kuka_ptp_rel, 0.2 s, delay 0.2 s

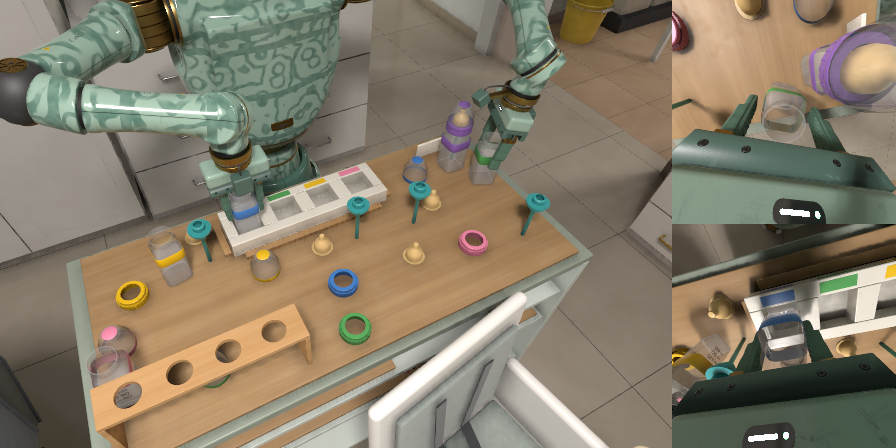R joints 112 47 -106 119 -116 95 -138, 443 -193 87, 0 0 -100, 1 100 0, 50. L joints 117 55 -115 90 136 -90 121, 529 327 89, -6 -16 -98, -90 43 -1, 71. Torso joints 253. Base. Camera 1050 -308 725, -58 30 -76, 46 89 0

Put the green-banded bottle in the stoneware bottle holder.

R: PTP_REL {A1 -0.02, A2 -0.03, A3 0.00, A4 -0.07, A5 0.01, A6 -0.01, A7 -0.04}
R: GRIP(43.7)
L: PTP_REL {A1 -0.16, A2 -0.04, A3 0.01, A4 -0.18, A5 -0.01, A6 0.06, A7 -0.18}
